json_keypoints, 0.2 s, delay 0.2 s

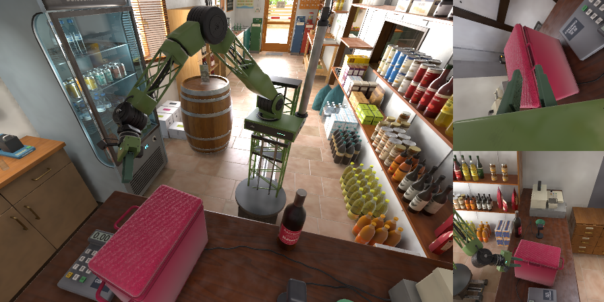R 1078 -117 319, 68 53 -51, 0 -70 -72, 26. Base. Camera 1315 396 796, -69 -40 -61, -50 87 -1
{"arm": {"points": [996.1, -180.6, 379.9, 1077.5, -101.3, 335.2, 1077.6, -133.0, 302.4]}, "base": [0.0, 0.0, 0.000]}

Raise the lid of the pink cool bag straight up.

{"arm": {"points": [1022.1, -187.1, 346.1, 1098.9, -100.4, 307.1, 1100.9, -129.8, 272.3]}, "base": [0.1, 0.0, 0.000]}
